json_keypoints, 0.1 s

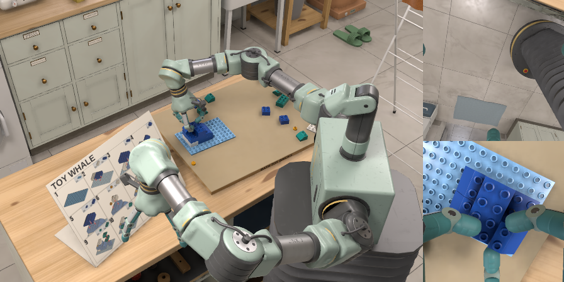R 507 -425 964, -29 5 -96, 82 53 -22, 32, tips 0 -22 130, 22 9 132, -23 11 132. L 508 220 1199, 0 0 -100, 0 -100 0, 142, tips 0 82 147, 71 -41 147, -71 -41 147. Base. Camera 300 1015 2253, 7 -73 -68, -99 -10 1
{"right": {"points": [540.8, -430.8, 1078.5, 485.4, -438.4, 969.3, 527.7, -410.8, 958.1], "thumb": [0.0, -22.1, 130.5], "index": [22.0, 8.9, 131.6], "middle": [-23.2, 11.1, 132.2]}, "left": {"points": [508.0, 219.6, 1318.9, 507.8, 138.6, 1198.8, 507.7, 300.7, 1198.9], "thumb": [0.0, 82.0, 146.6], "index": [71.1, -41.1, 146.5], "middle": [-71.1, -41.0, 146.5]}, "base": [0.0, 0.0, 0.000]}

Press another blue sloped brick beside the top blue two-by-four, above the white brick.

{"right": {"points": [539.2, -432.0, 1080.0, 479.4, -442.4, 971.8, 530.6, -409.1, 958.4], "thumb": [0.0, -28.7, 132.7], "index": [25.6, 14.0, 132.9], "middle": [-25.3, 14.8, 132.3]}, "left": {"points": [508.0, 219.3, 1318.9, 507.7, 138.4, 1198.9, 507.7, 300.5, 1199.0]}}
